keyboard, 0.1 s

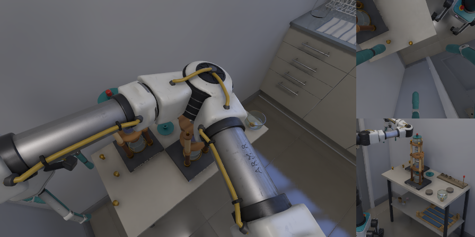R -288 463 87, -1 100 -1, -29 -1 -96, 132, tips 0 -72 199, 62 37 199, -63 36 200. Base. Camera 835, -3 83 56, 100 4 0

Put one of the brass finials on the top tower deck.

> s1 B 2 2 0.0
